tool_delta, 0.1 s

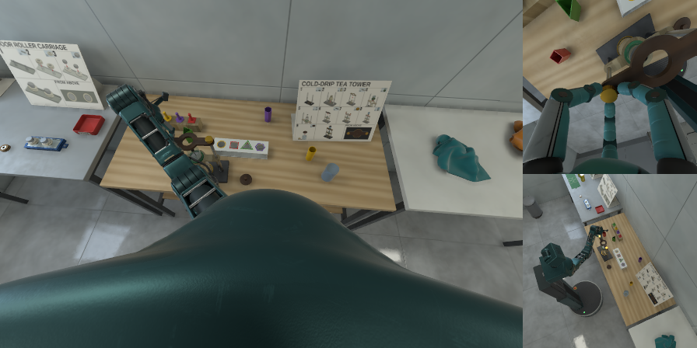R -363 589 429, 0 100 0, 47 0 -88, 29, tips 0 -22 153, 20 11 153, -20 11 153. Base. Camera 883, 0 90 43, 100 0 0

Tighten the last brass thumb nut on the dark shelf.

R500500501500500500481t500502499i497498499m503498499 B500500500
